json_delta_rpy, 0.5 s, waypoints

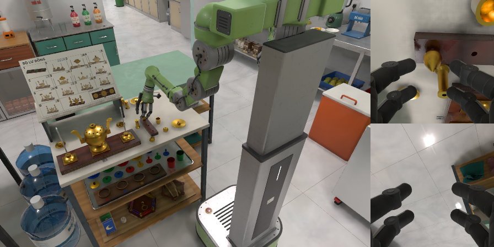R 390 -465 233, 22 -10 -97, 42 91 0, 45, tips 18 -31 147, 18 31 147, -18 30 147, -18 -31 147. L 562 328 65, 0 38 -93, -100 0 0, 38, tips 18 27 147, 18 -27 146, -18 -27 147, -18 27 147. Base. Camera -589 724 901, 68 -41 -61, -53 -85 -3

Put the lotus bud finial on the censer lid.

{"right": {"position": {"x": -0.1, "y": 0.7, "z": 0.3}, "thumb": {"thumb_x": 0.0, "thumb_y": -0.2, "thumb_z": 0.0}, "index": {"index_x": 0.0, "index_y": 0.3, "index_z": 0.1}, "middle": {"middle_x": 0.0, "middle_y": 0.3, "middle_z": 0.1}, "ring": {"ring_x": 0.0, "ring_y": -0.3, "ring_z": 0.1}}, "left": {"position": {"x": -0.1, "y": 8.4, "z": -20.3}, "rotation": {"roll": 0.0, "pitch": -0.2, "yaw": -0.7}, "index": {"index_x": 0.0, "index_y": -1.1, "index_z": 0.1}, "middle": {"middle_x": 0.0, "middle_y": -0.3, "middle_z": 0.1}, "ring": {"ring_x": 0.0, "ring_y": 0.3, "ring_z": 0.1}}, "base": {"forward": 0.1, "left": 0.5, "turn_left": 0.0}}
